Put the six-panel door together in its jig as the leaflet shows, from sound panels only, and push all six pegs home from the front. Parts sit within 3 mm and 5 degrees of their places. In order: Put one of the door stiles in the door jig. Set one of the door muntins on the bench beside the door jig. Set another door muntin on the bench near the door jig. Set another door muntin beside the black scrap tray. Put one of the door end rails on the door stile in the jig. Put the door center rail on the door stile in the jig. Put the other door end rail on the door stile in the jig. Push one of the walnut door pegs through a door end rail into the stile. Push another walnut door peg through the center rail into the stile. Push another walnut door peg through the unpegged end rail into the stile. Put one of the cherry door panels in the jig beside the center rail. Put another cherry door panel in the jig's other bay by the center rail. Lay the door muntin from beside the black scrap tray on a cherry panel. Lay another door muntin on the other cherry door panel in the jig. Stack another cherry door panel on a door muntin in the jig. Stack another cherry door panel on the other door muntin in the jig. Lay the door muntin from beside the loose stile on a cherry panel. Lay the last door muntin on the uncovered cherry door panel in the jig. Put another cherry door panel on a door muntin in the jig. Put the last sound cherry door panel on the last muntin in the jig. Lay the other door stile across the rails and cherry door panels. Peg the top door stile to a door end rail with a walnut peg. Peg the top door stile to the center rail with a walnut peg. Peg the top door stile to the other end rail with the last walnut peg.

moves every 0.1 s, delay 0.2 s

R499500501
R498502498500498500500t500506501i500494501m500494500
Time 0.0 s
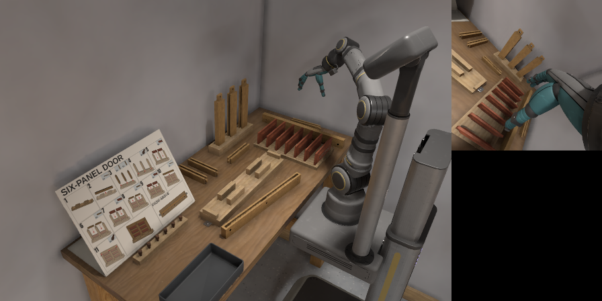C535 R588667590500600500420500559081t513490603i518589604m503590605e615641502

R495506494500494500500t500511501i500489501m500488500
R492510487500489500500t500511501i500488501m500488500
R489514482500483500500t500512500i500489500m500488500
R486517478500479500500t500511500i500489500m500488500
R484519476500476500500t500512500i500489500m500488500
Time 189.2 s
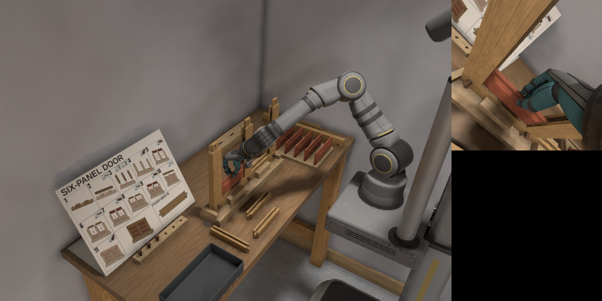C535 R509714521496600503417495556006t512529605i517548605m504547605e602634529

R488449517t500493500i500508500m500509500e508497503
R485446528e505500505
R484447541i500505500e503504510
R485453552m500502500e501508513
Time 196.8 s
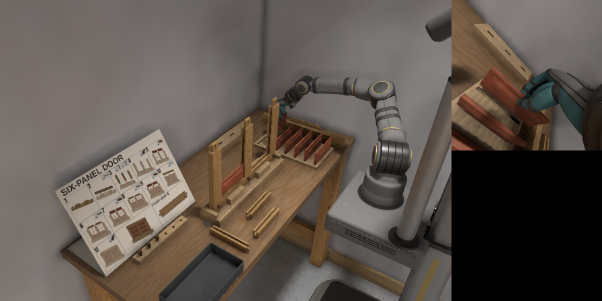C535 R562717623500600500419500559004t513530604i519547605m504547605e644657560

R494482487
R489468478
R485458472
R481448468500500501500
R478443466e495471483
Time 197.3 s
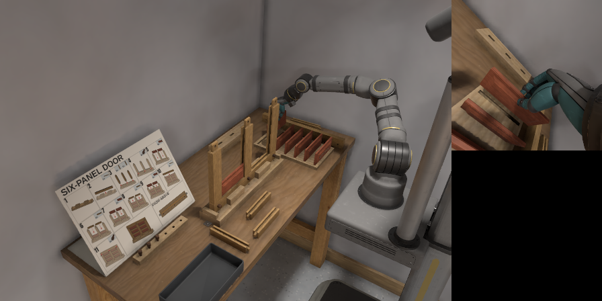C535 R560713620500600500419500559004t512530604i519547605m504547605e644654558

R476440465500500501500e493473483
R475439465500500501500e490476483
R474439465500500501500e488477483
R474438465500500501500e485479483
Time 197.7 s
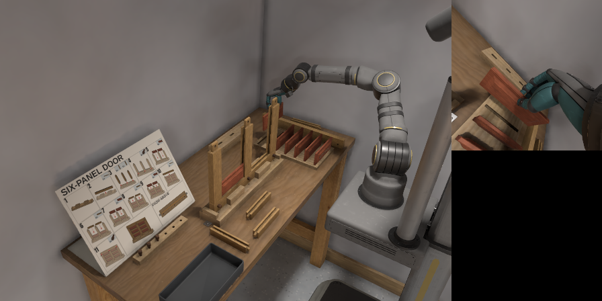C535 R554696610499600500419499559004t512530604i519547605m504547605e642645553

R474439465501500501500
R474439464501500502500
R474441461
R475443457
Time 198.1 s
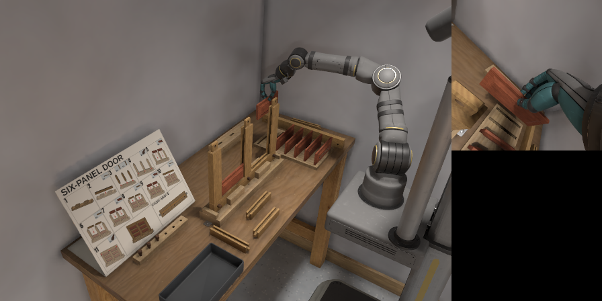C535 R546677599498600501419498559004t512530604i519547605m504547605e638638548

R478446453500500502500
R482451448e489483478
R489461443e498482476
R495471440501499501500e506482474
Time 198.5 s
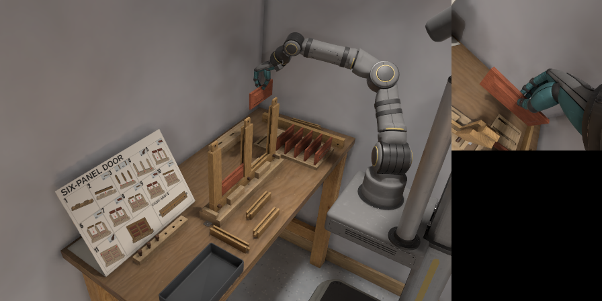C535 R538661588497600502419497559004t512530604i519547605m504547605e632632542

R502483443
R506493449
R507502463500500500500
R505507476
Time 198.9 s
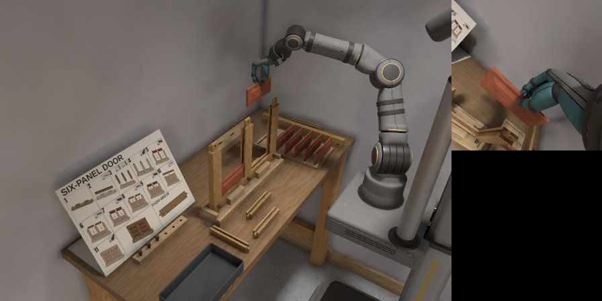C535 R535649571495600502419495559004t512530604i519547605m504547605e632626534

R503507488
hold
hold
hold
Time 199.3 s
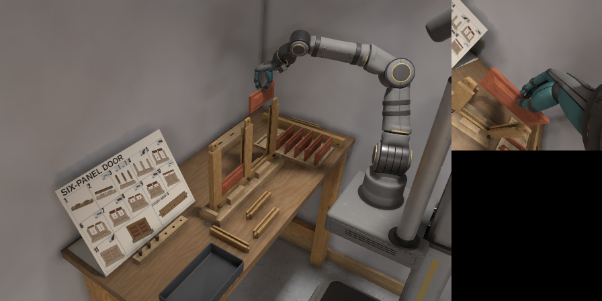C535 R536650559495600503419494559004t512530604i519547605m504547605e636623529

hold
R501505501500500501500
R501511502
R501518502
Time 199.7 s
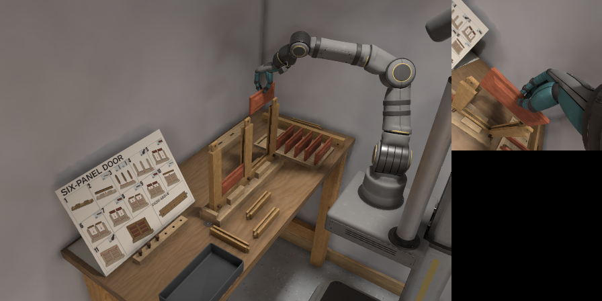C535 R537650558495600503419494559004t512530604i519547605m504547605e637623528

R501521502
R500521501
R500519501
R500516500
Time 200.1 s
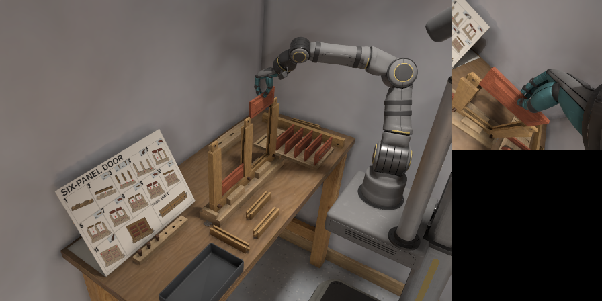C535 R537656559494600503419493559004t512530604i519547605m504547605e638623529

R500513500
R500509500
hold
hold
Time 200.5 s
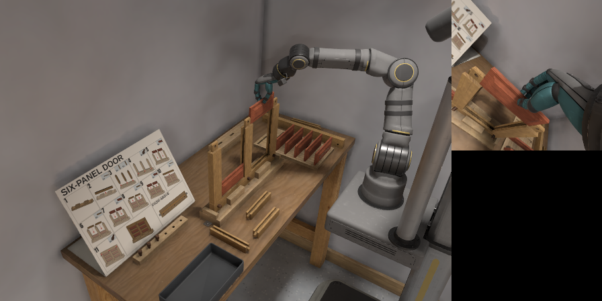C535 R537661559494600503419493559004t512530604i519547605m504547605e639623529

R500500501
hold
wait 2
R500508501
R500519501
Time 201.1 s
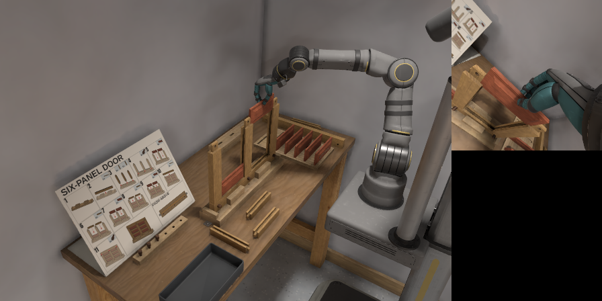C535 R537662559494600503419493559004t512530604i519547605m504547605e639623529

R500533501
R500543500e501500501
R501550500e499500501
R500553500e495500500
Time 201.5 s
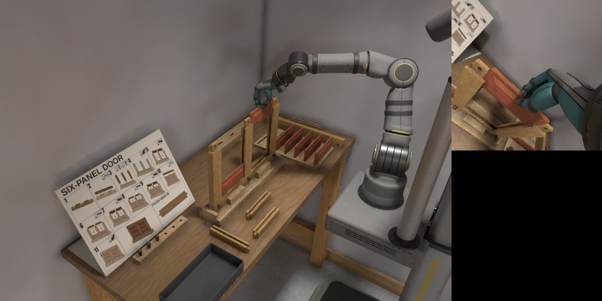C535 R537668559494600503419493559004t512530604i519547605m504547605e639623528

R500555500e491499498
R500556500e487499497
R501556501e484499498
R501556501e481500499
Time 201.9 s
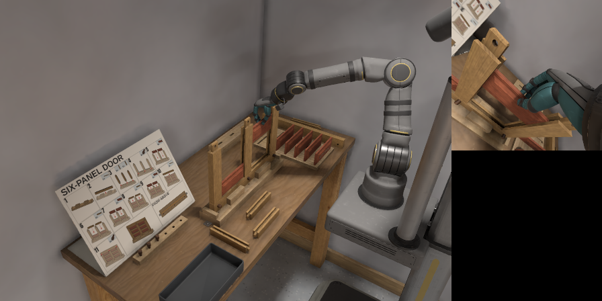C535 R537683559494600503419493559004t512530604i519547605m504547605e638623529

R501553500e479501501
R500549500e479503502
R500540500e482504503
R500532500e485504504
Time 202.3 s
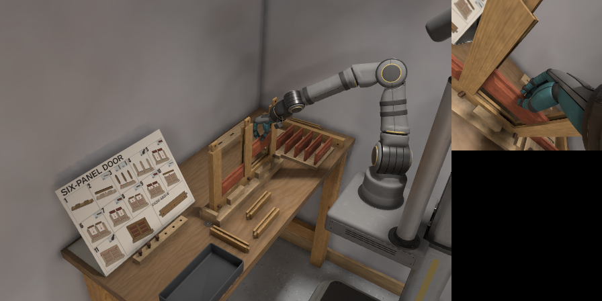C535 R537700559494600503419494559004t512530604i519547605m504547605e632623528

R501523500e489503504
R501518500e492503504
R501511500
R500506500
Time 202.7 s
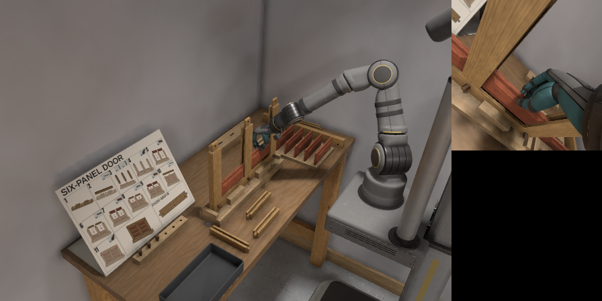C535 R537711559494600503419493559004t512530604i519547605m504547605e627624530

hold
hold
hold
R500500501
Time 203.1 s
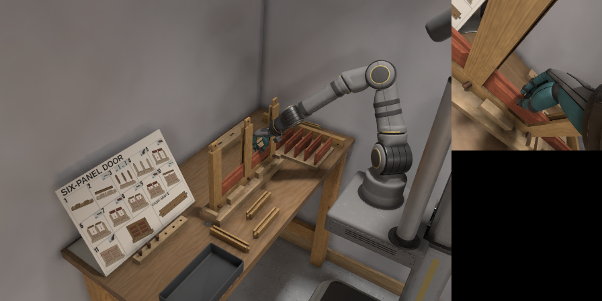C535 R537714559494600503419493559004t512531604i519547605m504547605e626625530

Rt499500500i499500500m499500500
Rm499500500
R500497501t500499500i500501500m500501500
R500490501501499500500i501501500
R501481500t500499500i501502500m501502500
R504475497501496500500t500498500i501503500m501503500
R508474492500493500500t500494500i500506500m500507500
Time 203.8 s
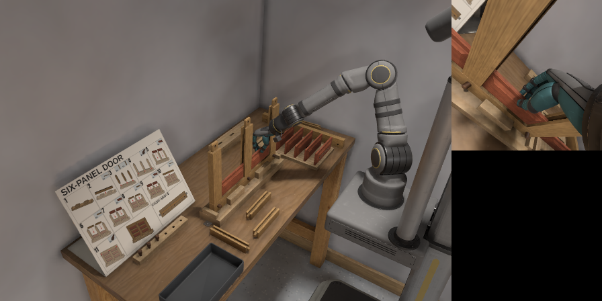C535 R537713559494600503419493558007t512529604i519548605m504548606e626625530

R515477483500488500500t501488500i500511500m500512500
R520482473500485500500i499511500m499512500e534495492
R521489461500481499500e536498498
R517495452500478499500i499504500e533503505
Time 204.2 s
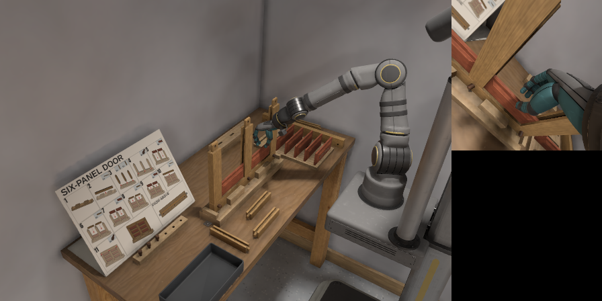C535 R539706557494600503416493553018t512524604i519554605m504554605e631622526

R509500446500476499500e523506510
R501504444500475499500e511508514
R493507445500475498500e498508518
R488510447500475498500e488509520
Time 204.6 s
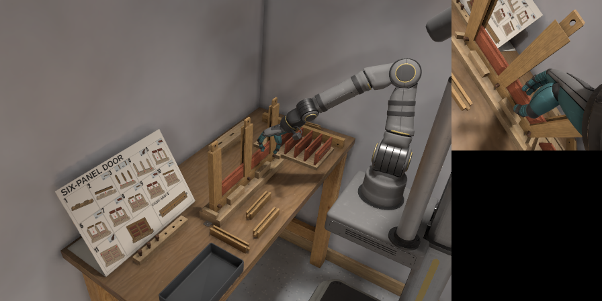C535 R544704541494600502405493531033t513517604i518562605m503563606e641622526

R483512449500475499500e479511522
R480513452500475499500e473513523
R477513454500475499500
R476514455500475499500
